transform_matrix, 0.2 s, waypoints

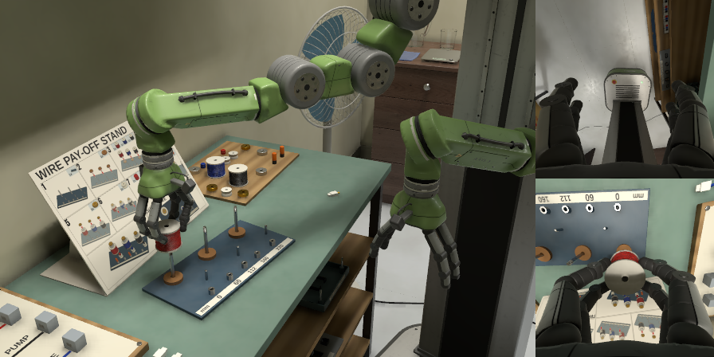R 621 -402 140, 0 0 -100, 99 11 0, 37, tips 19 -26 146, 18 27 146, -18 27 146, -18 -26 146. L 388 35 131, 0 0 -100, 0 -100 0, 126, tips 18 74 147, 18 -74 147, -18 -74 147, -18 74 147. Base. Camera 1205 430 748, -65 -61 -45, -67 74 -3
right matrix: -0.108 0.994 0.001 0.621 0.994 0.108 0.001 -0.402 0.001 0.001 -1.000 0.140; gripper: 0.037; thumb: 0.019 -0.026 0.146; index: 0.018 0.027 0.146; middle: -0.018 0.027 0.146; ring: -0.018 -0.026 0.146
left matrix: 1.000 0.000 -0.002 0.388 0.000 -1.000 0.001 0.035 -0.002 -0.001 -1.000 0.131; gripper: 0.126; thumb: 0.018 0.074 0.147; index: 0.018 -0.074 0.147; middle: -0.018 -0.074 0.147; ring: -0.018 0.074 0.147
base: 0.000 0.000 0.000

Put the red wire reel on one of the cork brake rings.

right matrix: -0.115 0.993 0.000 0.618 0.993 0.115 -0.001 -0.403 -0.001 0.000 -1.000 0.135; gripper: 0.023; thumb: 0.018 -0.008 0.140; index: 0.018 0.003 0.138; middle: -0.018 0.002 0.137; ring: -0.018 -0.003 0.138
left matrix: 1.000 0.000 -0.001 0.388 0.000 -1.000 0.000 0.035 -0.001 0.000 -1.000 0.131
